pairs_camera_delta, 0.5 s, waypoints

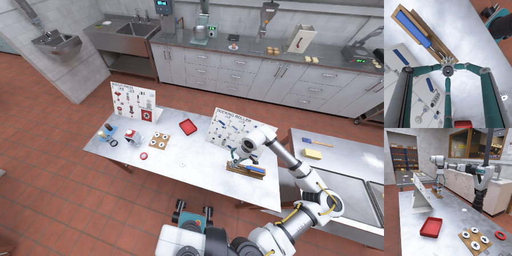R 290 218 846, 0 55 83, -100 2 -1, 38, tips 0 -26 200, 22 12 200, -22 13 200. Camera 951, -1 -55 -83

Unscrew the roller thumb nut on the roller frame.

position x=-1 y=+1 z=+0 rotation rx=-0.1 ry=-1.2 rz=-1.6 grip=-25 thumb thumb_x=+0 thumb_y=+9 thumb_z=+0 index index_x=-7 index_y=-4 index_z=+0 middle middle_x=+8 middle_y=-4 middle_z=+0
